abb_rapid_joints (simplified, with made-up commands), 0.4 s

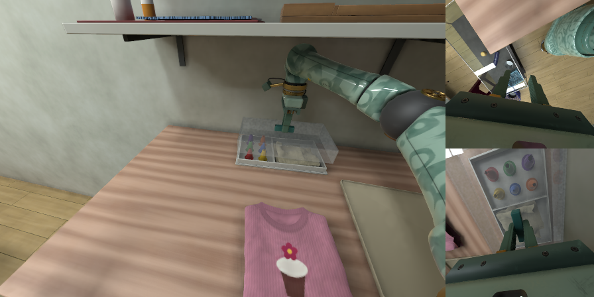R joints 115 54 -90 59 135 -124 -3, 604 -479 122, -1 0 -100, 79 -62 -1, 16. L joints 122 68 -90 129 145 -121 24, 415 283 125, 1 0 -100, -98 -19 0, 38. Torso joints 191. Base. Head -26 35. Camera 214 -39 419, 73 -36 -58, -45 -90 0
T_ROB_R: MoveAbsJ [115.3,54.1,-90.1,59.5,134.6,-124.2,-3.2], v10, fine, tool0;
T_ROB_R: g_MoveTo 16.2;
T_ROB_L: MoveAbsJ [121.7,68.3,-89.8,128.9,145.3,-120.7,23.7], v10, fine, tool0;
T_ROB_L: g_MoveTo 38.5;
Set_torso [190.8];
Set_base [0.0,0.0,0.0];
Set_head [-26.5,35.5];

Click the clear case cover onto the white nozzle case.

T_ROB_R: MoveAbsJ [114.5,56.6,-89.4,63.7,132.3,-121.4,-3.6], v50, fine, tool0;
T_ROB_R: g_MoveTo 0.0;
T_ROB_L: MoveAbsJ [121.7,68.2,-89.9,129.0,145.4,-120.7,23.8], v10, fine, tool0;
Set_head [-26.4,35.5];
